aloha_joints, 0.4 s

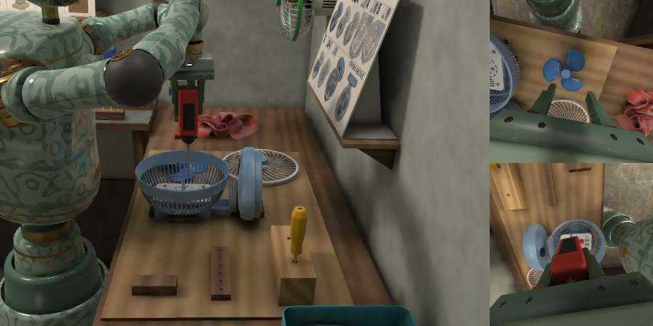R joints 118 37 -83 115 156 -125 27, 400 -135 319, 0 0 -100, -99 -13 0, 42. L joints 114 51 -102 134 -114 100 -133, 361 189 189, -1 0 -100, 5 100 0, 58. Torso joints 297. Base. Camera 449 -1219 700, 7 90 -43, 100 -6 4
[1.993, 0.897, -1.784, 2.330, -1.988, 1.753, -2.323, 0.52, 2.058, 0.651, -1.445, 2.002, 2.717, -2.178, 0.467, 0.38, 0.297, 0.000, 0.000, 0.000]

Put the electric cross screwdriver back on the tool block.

[1.811, 0.827, -1.880, 2.294, -2.178, 1.603, -2.221, 0.52, 2.022, 0.685, -1.444, 1.694, 2.720, -2.359, 0.274, 0.29, 0.295, 0.000, 0.000, 0.000]
